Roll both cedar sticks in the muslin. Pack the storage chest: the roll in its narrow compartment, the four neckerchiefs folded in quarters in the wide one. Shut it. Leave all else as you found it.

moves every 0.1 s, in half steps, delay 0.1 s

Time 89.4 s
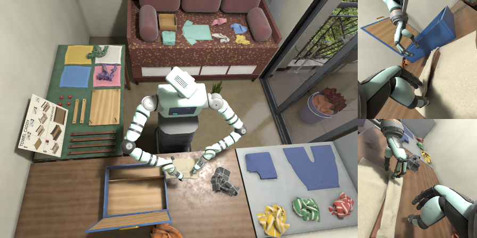C563 R530871319500600500585500447030t511518604i519561606m502559605e443799352 L564887336483596480561526575042t513490605i517435607m503435606e645830400

R464458494502510500500 L504500508i500496499m500496499
R456468494502512500500i499500500m501500500 L503500510
R448476495500514500500t501501501 L503502510m500499500
R444484497500516500500i499499500 L504502508
R442488497500516500500 L502500506
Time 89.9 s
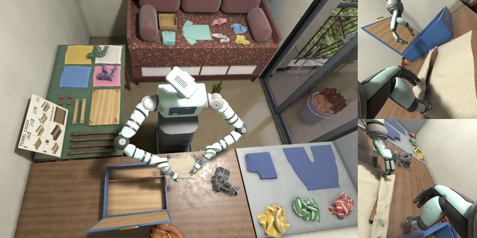C563 R518862316500600500578500438032t512517604i518562606m503561606e433793356 L565888338483596480561526575050t513492605i518430605m503430605e646830403

R442488497500516502500e465484522 L504500506
R442486495500518502500e467480522 L504502508
R442486495500518500500e467480524 L504502508
R442488497500516500500e467484526 L504502508
R446488497500516500500 L504500506
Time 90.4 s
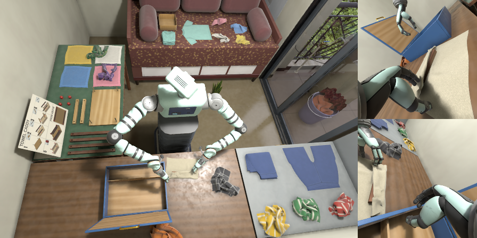C563 R503859315500600500568500427031t512518605i517561606m504561606e425789362 L566889339483596480561526575050t513492605i518430605m503429605e647831404

R456490496500514500500 L504500506
R466490498500510502500
R478492501500506502500 L502498504
R486494499
hold
